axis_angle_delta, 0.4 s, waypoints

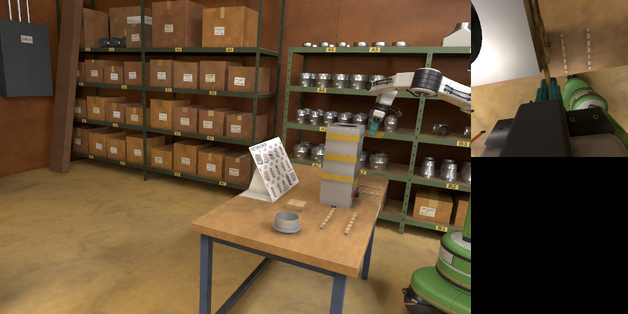R 494 -422 355, 9 -19 -98, -91 -42 0, 6. Base. Camera 2120 531 604, -60 -77 -22, -79 61 4

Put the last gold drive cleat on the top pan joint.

position: 0.0 0.0 0.0; rotation: -0.88 -0.23 0.42 0.1; gripper: 1.6
base: 0.0 0.0 0.0
